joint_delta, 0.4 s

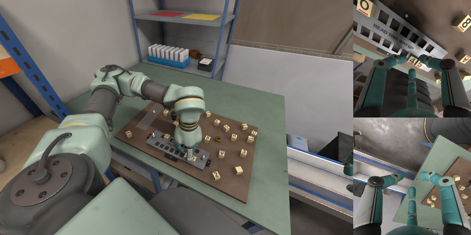R joints 108 43 -96 106 -113 113 112, 474 -213 1083, 0 0 -100, -5 100 0, 38, tips 0 -27 147, 23 14 147, -23 14 147. L joints 85 52 -86 137 -130 110 32, 353 206 967, 2 -2 -100, 96 -29 3, 32, tips 0 26 147, 19 -11 146, -21 -13 147. Torso joints 392. Base. Head 38 43. Camera 91 52 1431, 57 45 -69, 62 -79 0

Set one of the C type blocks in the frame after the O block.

R500500500499500500499501i500500500m500500500 L525367514298508533555506t500501500i505497500m498499500 B500500500
